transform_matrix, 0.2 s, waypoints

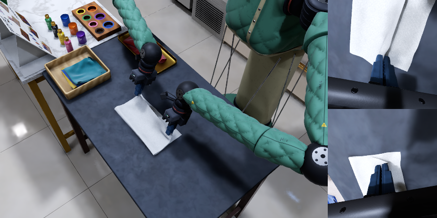R 652 -78 47, 39 5 -92, -91 -11 -39, 2. L 638 169 46, 39 5 -92, -91 -11 -39, 2. Base. Camera 992 712 1104, -30 -50 -81, -86 51 0
right matrix: 0.118 -0.914 0.388 0.652 -0.993 -0.109 0.046 -0.078 0.000 -0.391 -0.920 0.047; gripper: 0.002
left matrix: 0.116 -0.913 0.391 0.638 -0.993 -0.107 0.047 0.169 -0.001 -0.394 -0.919 0.046; gripper: 0.002
base: 0.000 0.000 0.000

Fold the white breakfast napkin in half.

right matrix: 0.117 -0.912 0.393 0.637 -0.993 -0.108 0.046 -0.080 0.001 -0.396 -0.918 0.034
left matrix: 0.117 -0.903 0.413 0.623 -0.993 -0.104 0.052 0.167 -0.004 -0.416 -0.909 0.035; gripper: 0.001
